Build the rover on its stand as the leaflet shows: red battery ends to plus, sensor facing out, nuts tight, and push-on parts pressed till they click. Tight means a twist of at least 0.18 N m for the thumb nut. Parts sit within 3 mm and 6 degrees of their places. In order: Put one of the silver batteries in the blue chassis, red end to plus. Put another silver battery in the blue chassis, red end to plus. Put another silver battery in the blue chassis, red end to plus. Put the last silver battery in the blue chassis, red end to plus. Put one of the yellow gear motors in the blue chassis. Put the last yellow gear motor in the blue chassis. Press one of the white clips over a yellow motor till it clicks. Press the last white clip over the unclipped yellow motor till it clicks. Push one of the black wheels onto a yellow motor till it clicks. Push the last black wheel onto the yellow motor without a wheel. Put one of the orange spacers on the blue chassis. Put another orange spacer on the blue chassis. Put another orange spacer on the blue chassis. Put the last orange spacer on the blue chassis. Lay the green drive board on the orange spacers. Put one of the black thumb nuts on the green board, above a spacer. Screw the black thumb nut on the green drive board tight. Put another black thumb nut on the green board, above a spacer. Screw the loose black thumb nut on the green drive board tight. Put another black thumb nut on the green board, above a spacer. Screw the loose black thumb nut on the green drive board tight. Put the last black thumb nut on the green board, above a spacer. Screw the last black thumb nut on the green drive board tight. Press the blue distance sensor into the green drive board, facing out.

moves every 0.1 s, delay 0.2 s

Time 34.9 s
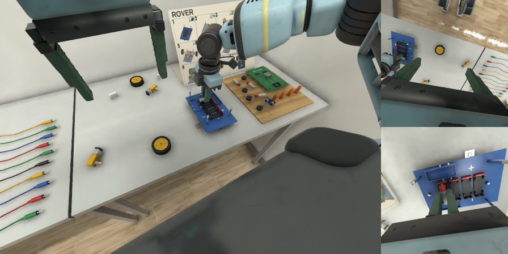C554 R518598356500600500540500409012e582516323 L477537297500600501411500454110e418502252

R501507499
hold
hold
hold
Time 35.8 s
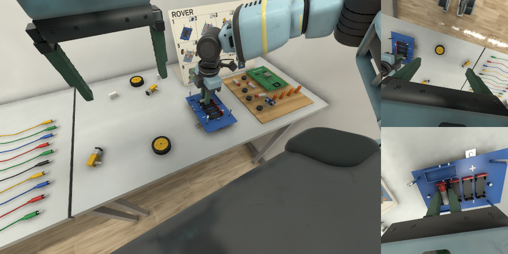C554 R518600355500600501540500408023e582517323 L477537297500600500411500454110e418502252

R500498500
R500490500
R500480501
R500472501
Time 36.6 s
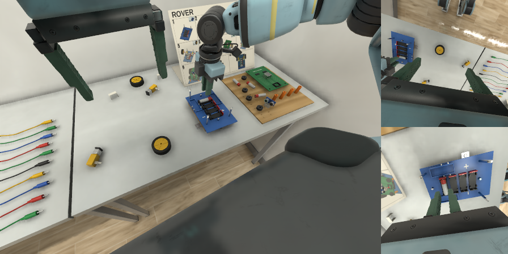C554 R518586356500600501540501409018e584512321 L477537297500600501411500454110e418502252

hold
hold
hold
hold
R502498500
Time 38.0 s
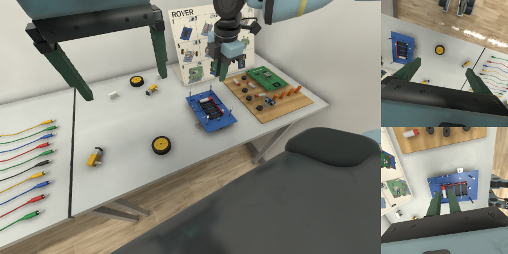C554 R530572357504600505546502411018e593503315 L477537297500600501411500454110e418502252

R534477494500495497500e524489481
R534478491500494497500e526491479
R534480488500493498500e527494478
R533482486499493499500e527497478
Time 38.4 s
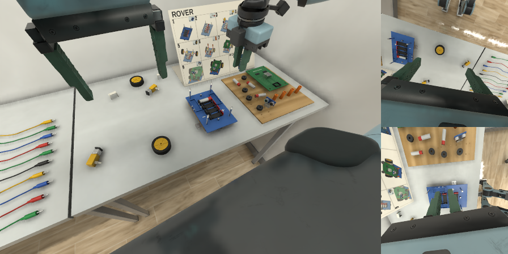C554 R544562355507599507553502415018e603498307 L477537297500600500411500454110e418502252

R531484484498493499500e526499478
R529487482498492499500e525501478
R526489481498492500500e524504479
R523492481497491501500e522507481
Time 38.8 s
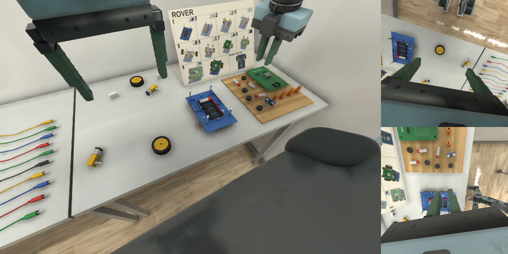C554 R559554349508599507562501421018e615496298 L477537297500600501411500454110e418502252

R520494481497490501500e520510483
R516496481497490501500e518511485
R513498482497490501500e516511487
R511499483498490501500e515512488
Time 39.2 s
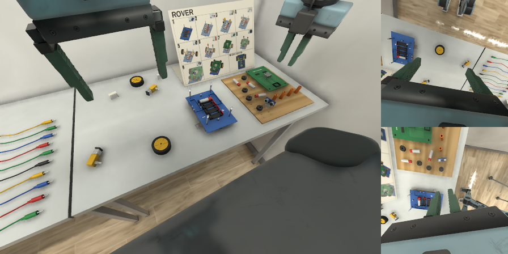C554 R569550340506600505572500431018e626500289 L477537297500600501411500454110e418502252

R508500484498491502500e513512490
R506500486498491502500e511511492
R505501488498492501500e508510494
R503501489498493501500e506510496
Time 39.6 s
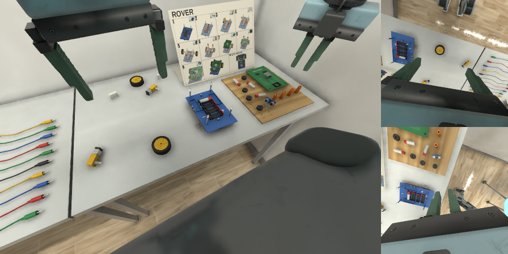C554 R574550333502600503582500443018e633505283 L477537297500600501411500454110e418502252

R502501491499493501500e505508497
R501501493499494501500
R501501495
R500500498499498500500
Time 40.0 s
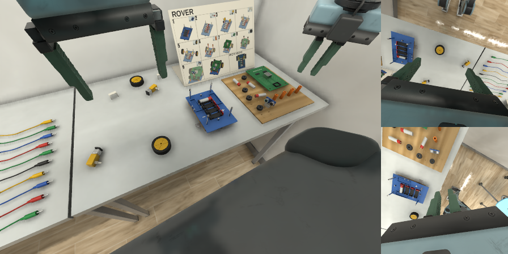C554 R576550328500600501588500453018e636510281 L477537297500600501411500454110e418502252

R500500499500499500500
hold
hold
hold
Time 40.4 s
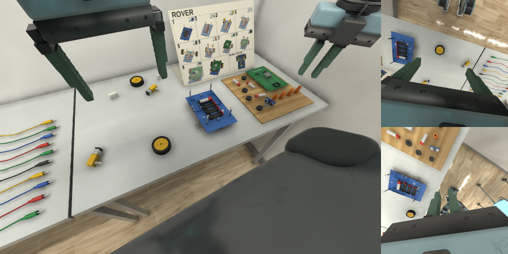C554 R576551326500600500590500456018e636511281 L477537297500600501411500454110e418502252

R509511499500508500503e504500491
R518523498500516500504e509500481
R524530498500520500500e509495475
R526532498500522500500e507490474
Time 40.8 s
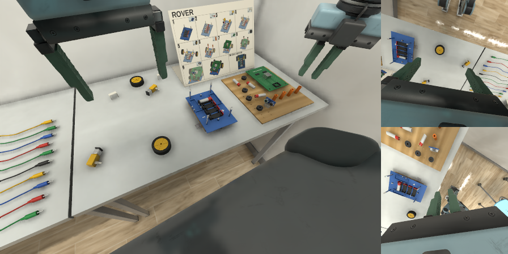C554 R578552326500600500588500452021e637511279 L477537297500600500411500454110e418502252

R522534507500523500500
R513536525500524500500
R505533535500521500503
R499523534500514499500
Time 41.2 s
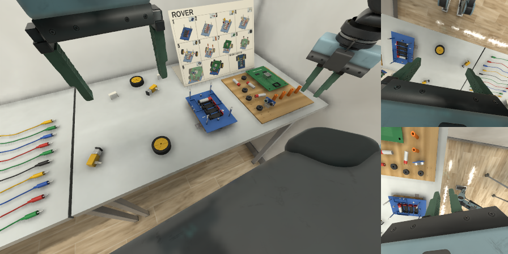C554 R588566327499600501567501426022e640509271 L477537297500600501411500454110e418502252

R495515530500509499500
R494512527501508500500
R496511523501507500500
R496508519501506500500e488571523
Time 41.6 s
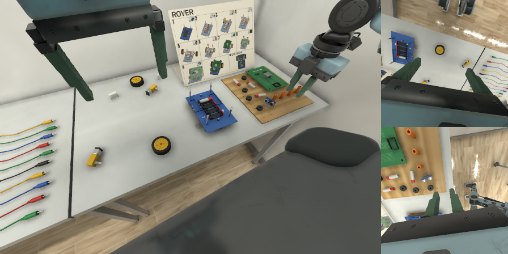C554 R588577341500600500548500412025e638522283 L477537297500600501411500454110e418502252

R496507516500505500500e485555519
R493504517501504499500
R495506515500504499500
R496506515500504500500
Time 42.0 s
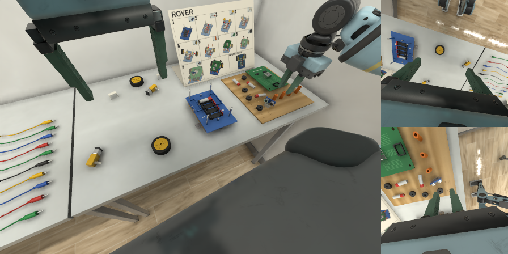C554 R586581350499600500539500408025e634547292 L477537297499600501411500454110e418502252

R495507518501504500503
R492512530501509500500e479511519
R489517540500513500500e473508524
R492521534500509499500e479502519
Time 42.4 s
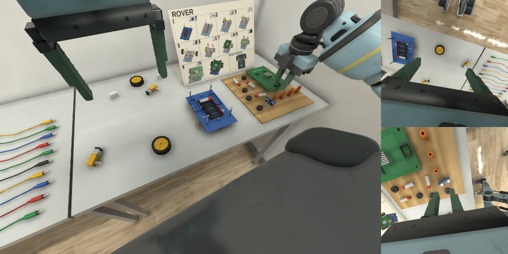C554 R584584357499600500533500406028e627556299 L477537297500600501411500454110e418502252

R497523521501504499500e491499508
R501519509
R501514502
R501510500
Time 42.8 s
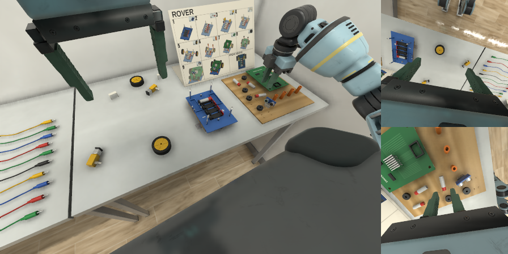C554 R581592371500600499520500402028e619558306 L477537297500600500411500454110e418502252

R500507500
R500505500
R500503500
hold
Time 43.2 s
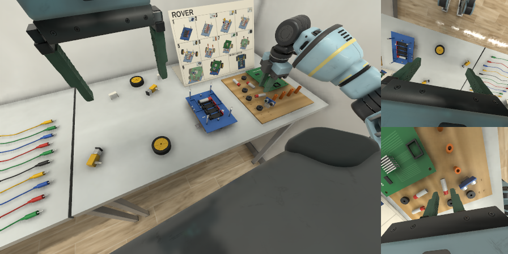C554 R581597371500600500520500402028e619559306 L477537297500600501411500454110e418502252

hold
R501510500
R501520500499500501500
R501520499
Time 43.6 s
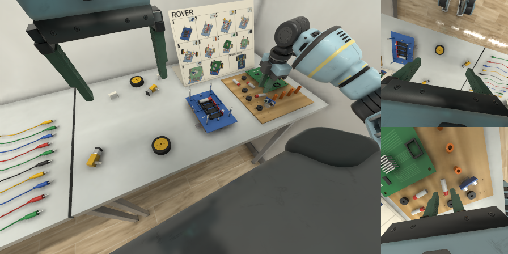C554 R581598371500600500520501402028e619559306 L477537297500600501411500454110e418502252

R500515499
R500510500
R500507500
R500504500
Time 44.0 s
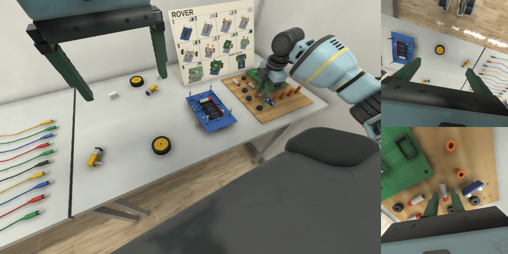C554 R582606371499600500520500402028e620561305 L477537297500600501411500454110e418502252

R499503500
hold
hold
hold
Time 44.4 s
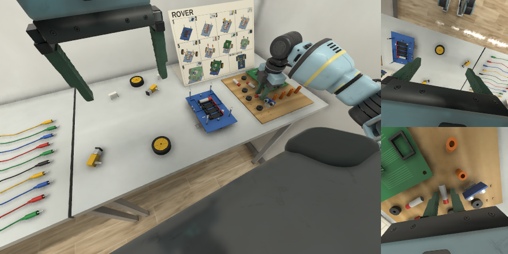C554 R581608371499600500520500402028e619562304 L477537297500600501411500454110e418502252

hold
R500499501500500500471
hold
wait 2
R499498500
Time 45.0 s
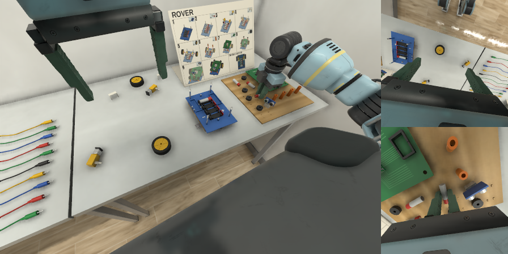C554 R581608372499600500520500402013e619562305 L477537297500600501411500454110e418502252

R499488500
R499475500
R496464498500502500500
R491460493500506500500
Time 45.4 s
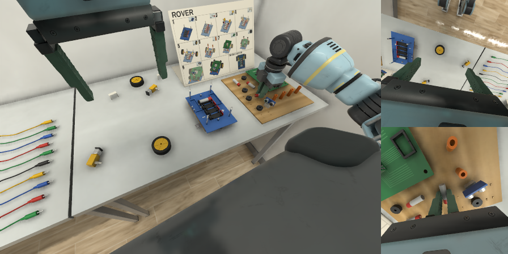C554 R581606372499600500520500402012e619561305 L477537297500600500411500454110e418502252

R489468482500520500500
R490480470500534500500
R489488462500541500500e517492487
R486491459499542501500e517490487
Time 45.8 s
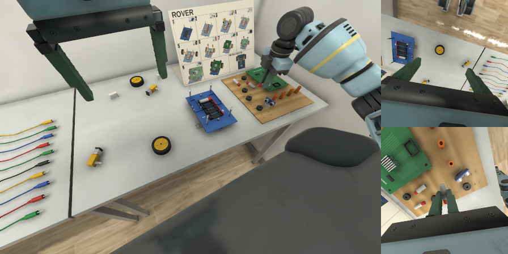C554 R578591368499600500506500400012e620558306 L477537297500600500411500454110e418502252

R484493459499542501500e513492489
R482493463499542501500e508494493
R480493466499542501500
R477493472499542501500
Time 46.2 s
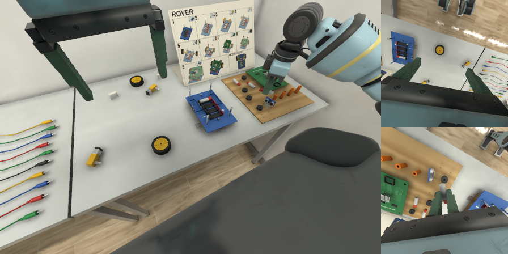C554 R572586351500600501447501415012e627554300 L477537297500600500411500454110e418502252

R473493479499543501500e490502510
R468493487499544501500e483498517
R464493495499546500500e477494523
R459493503499547500500e470493527
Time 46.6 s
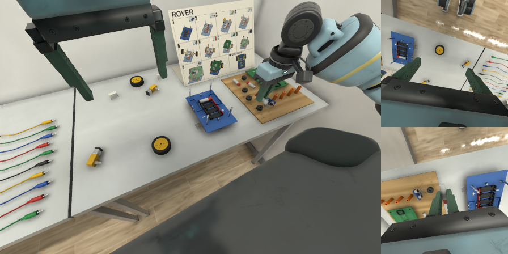C554 R562583339499600501407500464012e625554301 L477537297500600500411500454110e418502252

R453492512500550501500e465487529
R449493519501551501500e460482529
R450495524501552500500e457479527
R454500524501549500500e457487522
